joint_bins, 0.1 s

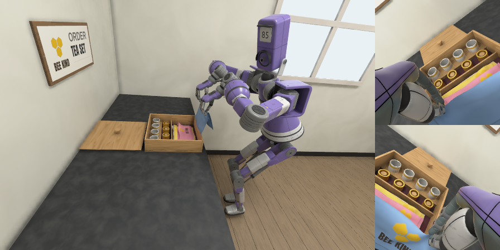R joints 123 48 -84 133 62 -91 84, 453 -105 228, 0 1 -100, 100 0 0, 0, tips 15 39 124, 21 52 126, 3 48 125, -13 48 122. L joints 110 40 -70 132 57 -103 81, 454 83 227, 0 1 -100, -100 0 0, 0, tips 18 -48 123, 21 -61 125, 4 -51 125, -13 -52 122. Torso joints 407. Base. Camera 692 988 648, -13 -86 -49, -99 10 10

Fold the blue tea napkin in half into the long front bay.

128 128 128 128 128 128 128 0 128 128 128 128 128 128 128 128 128 128 128 128 128 128 128 128 128 128 128 0 128 128 128 128 128 128 128 128 128 128 128 128 128 123 133 128
